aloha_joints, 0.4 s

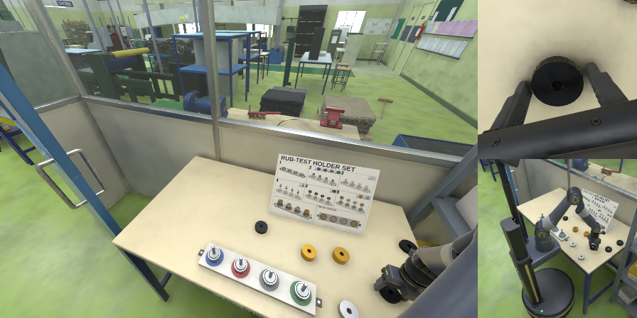R joints 33 48 98 0 35 -33, 408 -225 16, -1 0 -100, -1 -100 0, 70. Torso joints 534. Base. Camera 22 184 753, 74 29 -61, 37 -93 0
[0.575, 0.841, 1.702, 0.002, 0.606, -0.570, 0.63, 0.534, 0.000, 0.000, 0.000]

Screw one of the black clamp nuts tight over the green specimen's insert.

[0.577, 0.844, 1.702, 0.002, 0.603, -0.572, 0.42, 0.534, 0.000, 0.000, 0.000]
